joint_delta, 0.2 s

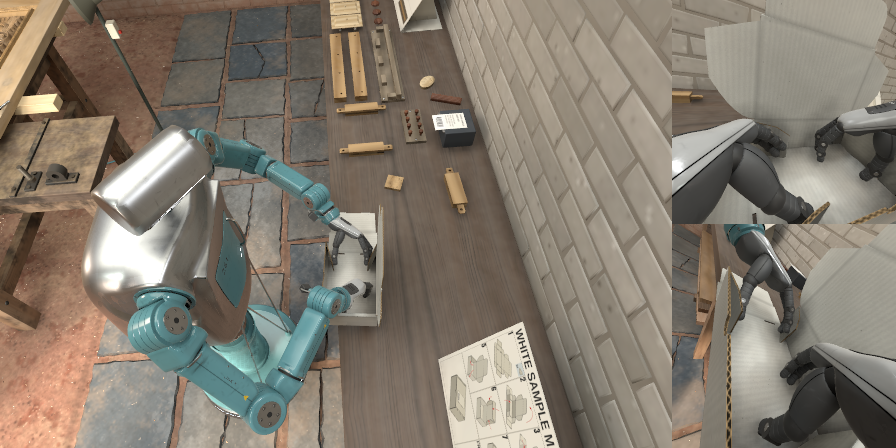R joints 39 28 -56 109 30 -67 21, 446 -50 857, 0 1 -100, 76 65 1, 62, tips 15 9 124, 21 86 125, 4 86 125. L joints 20 39 -41 109 49 -34 52, 446 73 879, -6 -77 -64, -100 7 1, 80, tips 15 0 125, 21 -95 126, 4 -95 125. Torso joints 337. Base. Camera 443 -566 2058, -2 55 -83, 100 -5 -6

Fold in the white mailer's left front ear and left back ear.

R492502497491495512497502t500499500i500500500m500501501 L511522493492542514475505t500504499i500497499m500496500 B500500500
